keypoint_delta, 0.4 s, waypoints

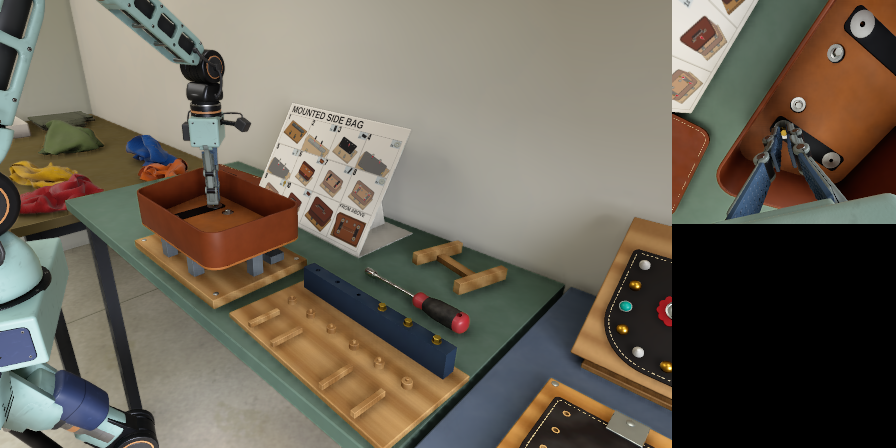R -275 371 966, -1 100 -1, 9 -1 -100, 10. Base. Camera 477, 1 41 91, 100 -2 0

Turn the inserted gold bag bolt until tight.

R500501499522500489480500512 B500500500
